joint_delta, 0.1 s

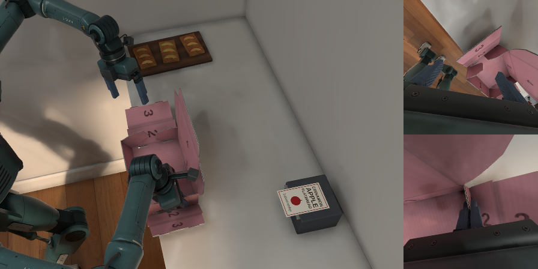R joints 86 33 -95 101 -116 76 -108, 527 -111 891, 38 -1 -93, 0 -100 1, 2. L joints 101 61 -95 111 -77 74 -89, 448 208 990, 13 -32 -94, 65 -69 33, 110. Torso joints 362. Base. Camera 438 -666 1932, 15 58 -80, 97 -26 -1

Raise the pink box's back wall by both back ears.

R493496495490499494492498 L463551510459600492513500 B500500500
